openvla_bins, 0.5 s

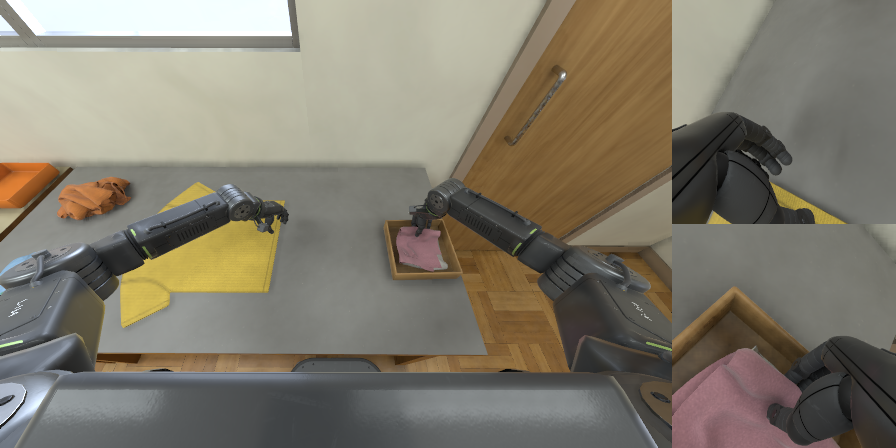R 267 32 738, 0 87 49, 0 -49 87, 0, tips 14 37 102, 18 49 104, 3 49 105, -10 45 103, -23 46 92. L -188 6 722, -5 63 77, -57 62 -54, 40, tips 12 -13 104, 18 -66 105, 3 -66 105, -11 -65 102, -23 -67 92. Base. Head 0 54. Camera 1445, 0 -58 -82

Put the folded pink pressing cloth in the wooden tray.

128 128 129 132 128 128 0 128 128 128 128 128 128 128 128 128 128 128 128 128 128 128 128 128 128 128 128 128 127 128 128 128 128 128 128 128 128 128 128 128 128 128 128 128 128 128 128 128 128
